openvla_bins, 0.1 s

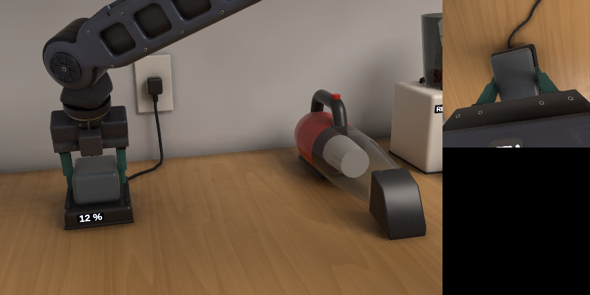R -203 49 899, -4 80 60, 98 -9 18, 70. Camera 366, -3 -95 -30

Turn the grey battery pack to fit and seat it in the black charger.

128 128 128 128 128 128 229
